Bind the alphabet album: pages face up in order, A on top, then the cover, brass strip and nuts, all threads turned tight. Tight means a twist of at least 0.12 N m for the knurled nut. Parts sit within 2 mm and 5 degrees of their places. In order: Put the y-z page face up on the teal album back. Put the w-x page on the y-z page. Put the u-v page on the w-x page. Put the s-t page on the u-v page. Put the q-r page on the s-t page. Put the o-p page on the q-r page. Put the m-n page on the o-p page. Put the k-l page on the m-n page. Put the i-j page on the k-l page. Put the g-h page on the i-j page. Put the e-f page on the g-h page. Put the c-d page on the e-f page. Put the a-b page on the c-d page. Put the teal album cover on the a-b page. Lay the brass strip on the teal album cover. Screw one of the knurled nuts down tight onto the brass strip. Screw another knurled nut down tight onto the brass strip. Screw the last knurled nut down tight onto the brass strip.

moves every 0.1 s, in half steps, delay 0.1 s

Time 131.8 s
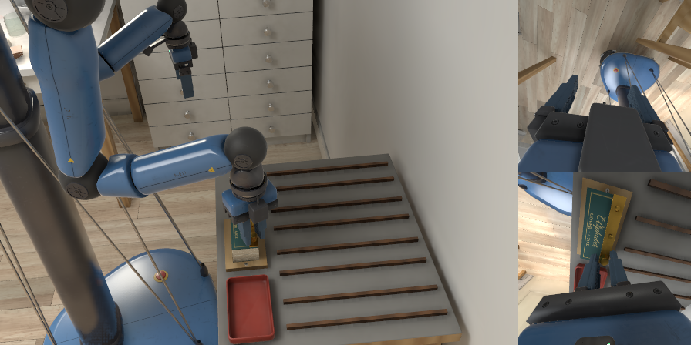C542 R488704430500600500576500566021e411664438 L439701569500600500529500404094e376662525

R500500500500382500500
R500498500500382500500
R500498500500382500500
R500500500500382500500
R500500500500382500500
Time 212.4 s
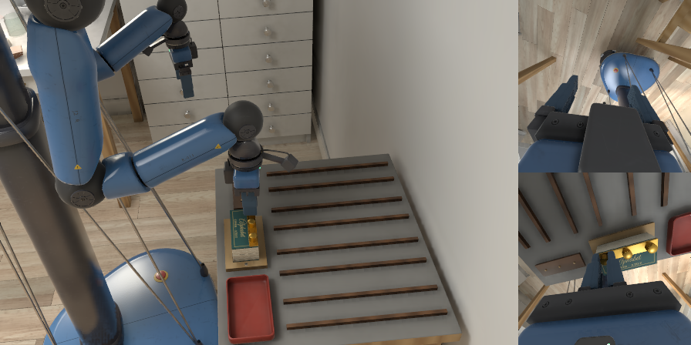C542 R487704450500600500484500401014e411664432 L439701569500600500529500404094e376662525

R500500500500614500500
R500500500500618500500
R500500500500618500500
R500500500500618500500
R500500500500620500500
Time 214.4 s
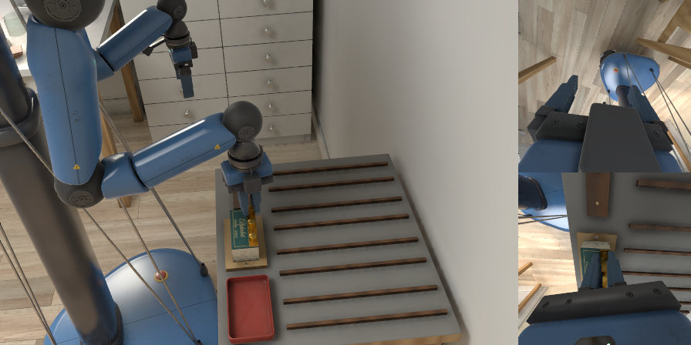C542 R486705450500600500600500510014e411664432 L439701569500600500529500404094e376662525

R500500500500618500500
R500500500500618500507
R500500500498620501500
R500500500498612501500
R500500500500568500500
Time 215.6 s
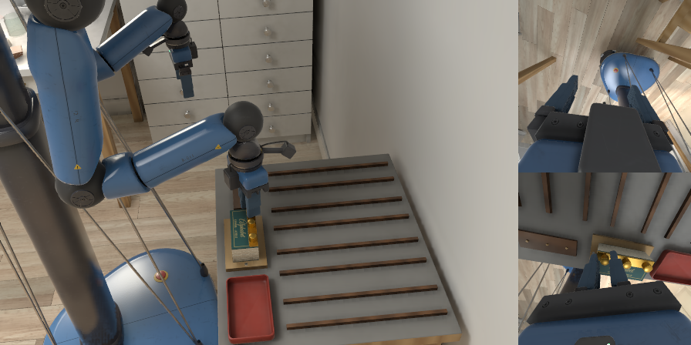C542 R486705450500600500549500413021e411664432 L439701569500600500529500404094e376662525

R500500500502384499500
R500500500500382500500
R500500500500382500500
R500500500500382500500
R500500500500382500500
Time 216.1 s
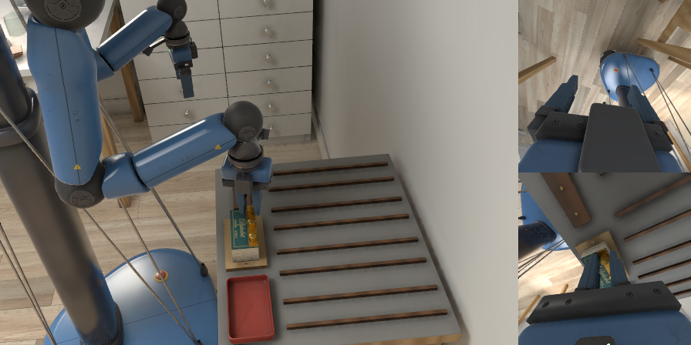C542 R487705450500600500600500504021e411664432 L439701569500600500529500404094e376662525

R500500500500380500500
R500500500500382500500
R500500500500382500500
R500498500501380502500
R500498500501380502500
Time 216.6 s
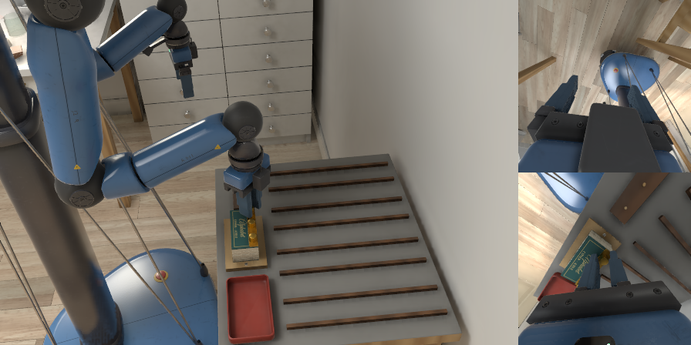C542 R487705450500600500540500592021e411664432 L439701569500600500529500404094e376662525

R500500500500382500500
R498500499502382499500
R498500501502382499500
R500500500500382500500
R500500500500382500500
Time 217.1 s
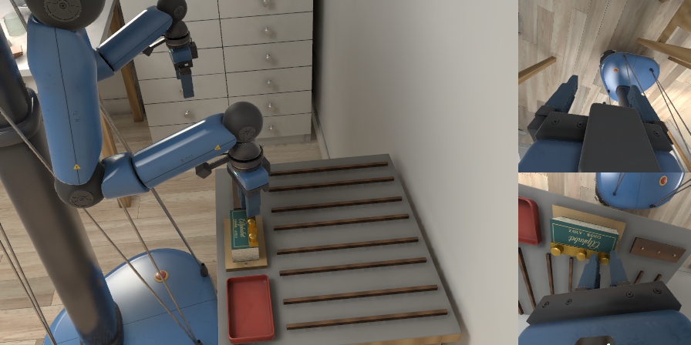C542 R486705450500600500435500576021e411664432 L439701569500600500529500404094e376662525

R500500500500382500500
R500500500500382500500
R500498500500380500500
R500498500500380500500
R500500500502390499479
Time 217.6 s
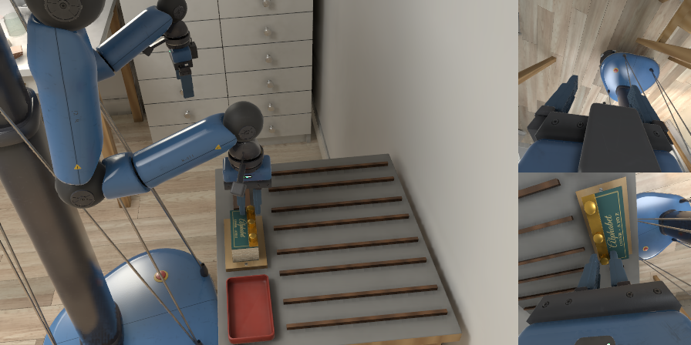C542 R486705450500600500403500474021e411664432 L439701569500600500529500404094e376662525

R500500500502432499500
R500500500500476500500
hold
R500500500500508500500
R500500500500550500500
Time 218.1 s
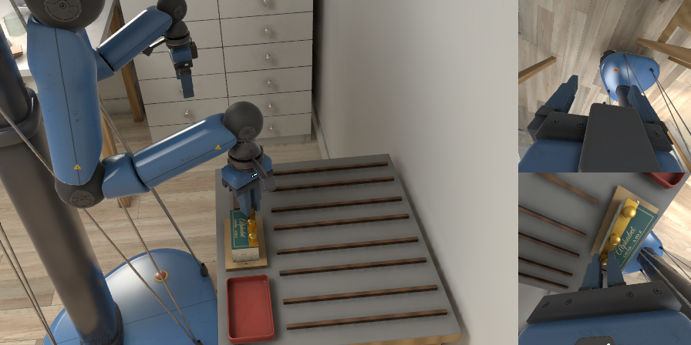C542 R486705450500600500422500437013e411664432 L439701569500600500529500404094e376662525

R500500500500594500500
R500500500498614501500
R500500500498618501500
R500498500500620500500
R500498500500618500500
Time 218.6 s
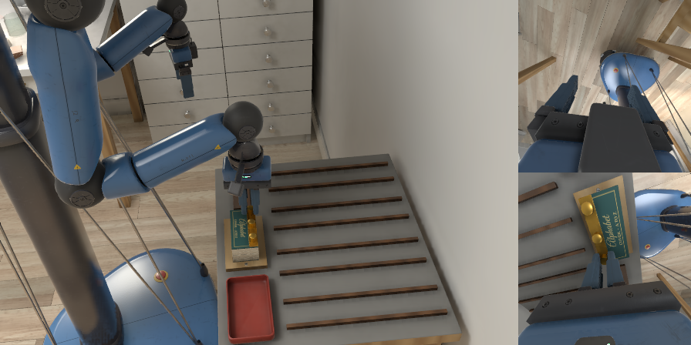C542 R486705450500600500403500524013e411664432 L439701569500600500529500404094e376662525

R500500500500618500500
R500500500500618500500
R500498500500618500500
R500498500500620500500
R500498500498620501500
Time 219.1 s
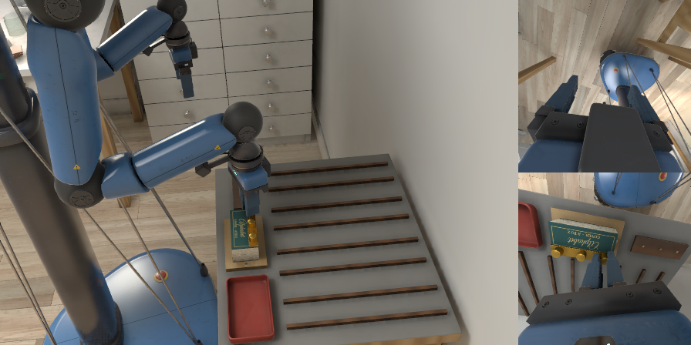C542 R487705450500600500479500598013e410664432 L439701569500600500529500404094e376662525

R500498500498618501500
R500498500500618500500
R500498500500618500500
R500498500500618500500
R500498500500612500510
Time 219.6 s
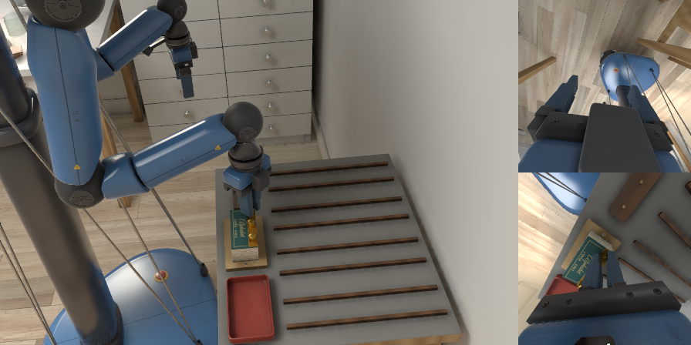C542 R486705450500600500579500562013e411664432 L439701569500600500529500404094e376662525

R500498500500572500507
hold
hold
hold
hold
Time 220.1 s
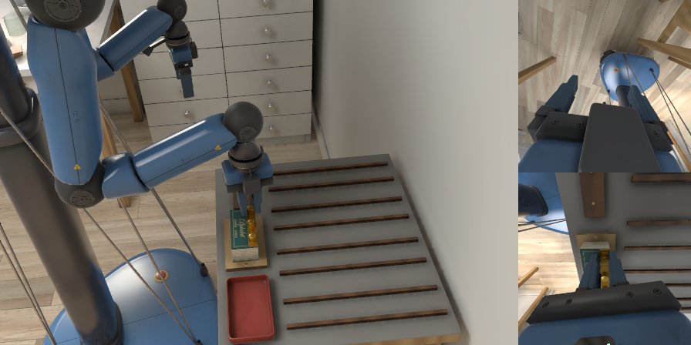C542 R487705450500600500597500524023e411664432 L439701569500600500529500404094e376662525

R500500500500500500476
hold
hold
hold
R500500500500508500500
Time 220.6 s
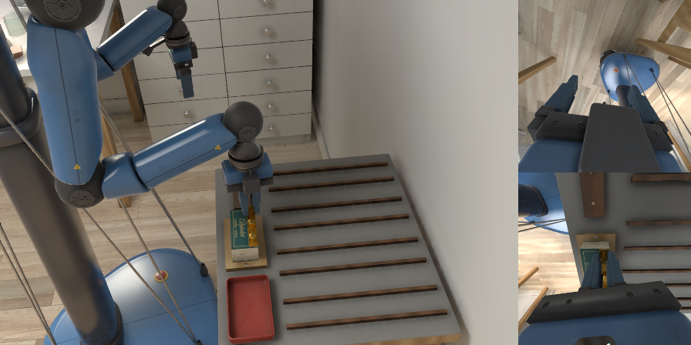C542 R487705450500600500597500524013e411664432 L439701569500600500529500404094e376662525

R500500500500550500500
R500500500500594500500
R500500500500616500500
R500500500498620501510
R500500500498620501507
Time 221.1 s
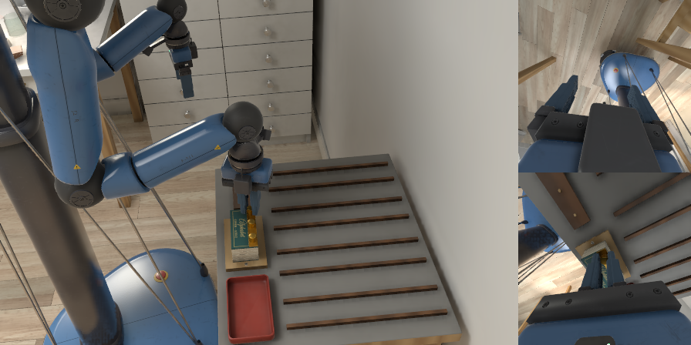C542 R486705450500600500590500456014e411664432 L439701569500600500529500404094e376662525

R500500500500612500500
R500500500500570500500
R500500500500526500500
hold
hold
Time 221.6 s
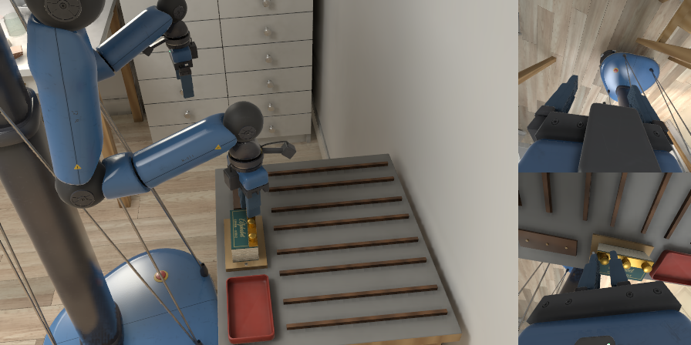C542 R486705450500600500544500410021e411664432 L439701569500600500529500404094e376662525

hold
hold
R500486500500490500507
R503472495500482500500
R516474469500492500500
R533486437500508500500
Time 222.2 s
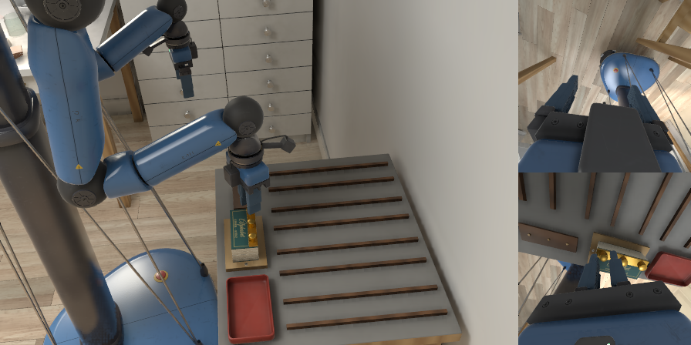C542 R488701447500600500551500414021e413664433 L439701569500600500529500404094e376662525

R546494415500516500500
R551498406500520500500
R552500401498518501500
R552500401498514501500
R550500402498510501500
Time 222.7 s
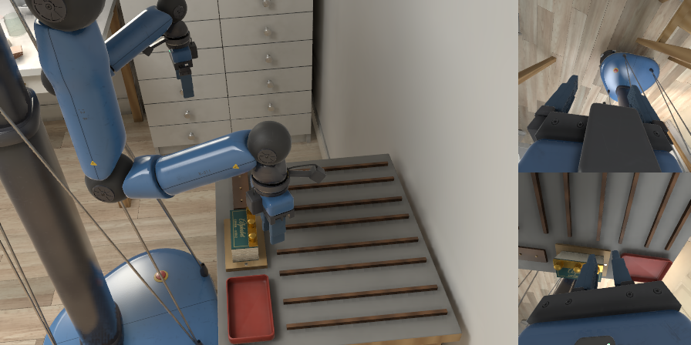C542 R501700422500600501537501407028e427666436 L439701569500600500529500404094e376662525

R551500404498506499500
R545500413498500499500
R537500428500496500500
R526498450500490500500
R516498469498486499500
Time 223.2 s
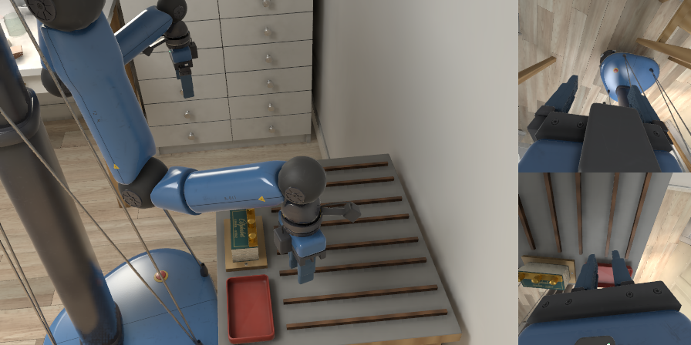C542 R512700401500600501538501408028e442664430 L439701569500600500529500404094e376662525

R509500485498490499500
R503500495
hold
hold
hold
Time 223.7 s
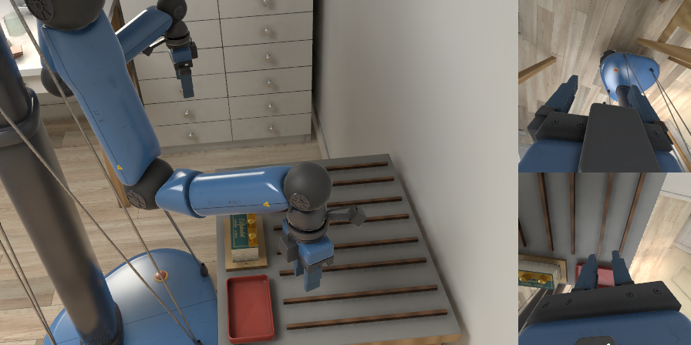C542 R513700399500600500542500409028e443664429 L439701569500600500529500404094e376662525

hold
hold
hold
hold
hold
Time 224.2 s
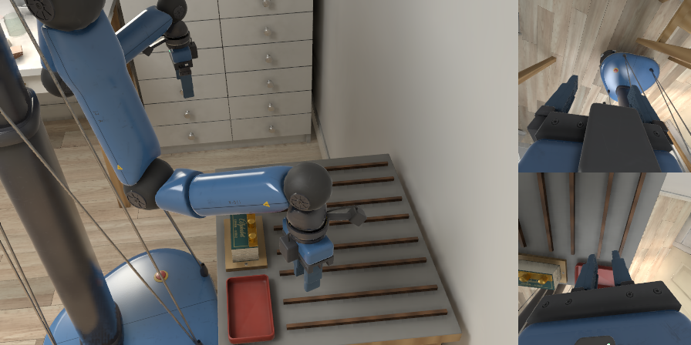C542 R513700399500600500542500409028e443664429 L439701569500600500529500404094e376662525

done
